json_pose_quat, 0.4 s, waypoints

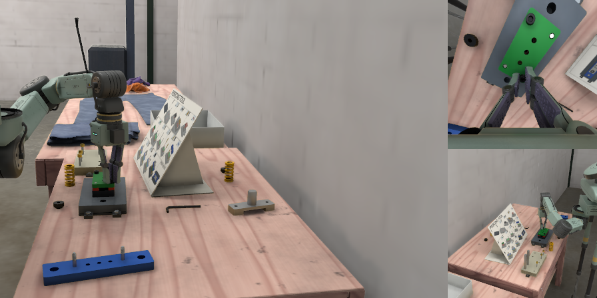R 493 -55 82, -1 0 -100, 99 15 0, 10. Base. Camera -3 -1259 497, 56 79 -25, 82 -58 4
{"arm": {"position": [0.493, -0.055, 0.082], "rotation": [0.003, -0.654, -0.757, 0.001], "gripper": 0.010}, "base": [0.000, 0.000, 0.000]}

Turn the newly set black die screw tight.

{"arm": {"position": [0.494, -0.055, 0.083], "rotation": [0.002, -0.802, -0.598, -0.001], "gripper": 0.006}}
